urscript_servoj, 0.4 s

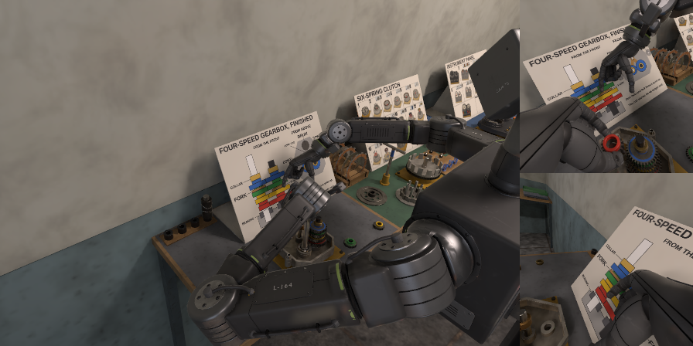R joints 71 40 -80 87 97 -47 6, 557 -68 152, -27 33 -91, 77 63 0, 48, tips 13 -2 105, 13 81 105, 6 36 62, -9 34 55, -18 33 50. L joints 52 43 -66 132 39 -72 79, 427 23 179, -7 -41 -91, -98 18 0, 12, tips 13 -22 105, 12 -56 105, 6 -37 54, -8 -36 48, -18 -35 44. Torso joints 810. Base. Camera -58 611 825, 62 -54 -57, -64 -77 3
servoj([1.2408, 0.6976, -1.4003, 1.5170, 1.6891, -0.8235, 0.1106]) # right
rq_move(104) # right
set_thumb([0.013, -0.002, 0.105]) # right
set_index([0.013, 0.081, 0.105]) # right
set_middle([0.006, 0.036, 0.062]) # right
set_ring([-0.009, 0.034, 0.055]) # right
set_little([-0.018, 0.033, 0.050]) # right
servoj([0.9086, 0.7492, -1.1462, 2.3079, 0.6754, -1.2487, 1.3824]) # left
rq_move(218) # left
set_thumb([0.013, -0.022, 0.105]) # left
set_index([0.012, -0.056, 0.105]) # left
set_middle([0.006, -0.037, 0.054]) # left
set_ring([-0.008, -0.036, 0.048]) # left
set_little([-0.018, -0.035, 0.044]) # left
set_torso([0.810])
set_base([0.000, 0.000, 0.0000])

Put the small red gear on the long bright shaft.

rq_move(103) # right
set_middle([0.006, 0.037, 0.061]) # right
servoj([0.7693, 0.7512, -1.2087, 2.2183, 0.5103, -1.1064, 1.3597]) # left
rq_move(255) # left
set_thumb([0.014, -0.030, 0.103]) # left
set_index([0.013, -0.048, 0.104]) # left
set_ring([-0.008, -0.036, 0.047]) # left
set_base([0.000, 0.000, 0.0003])
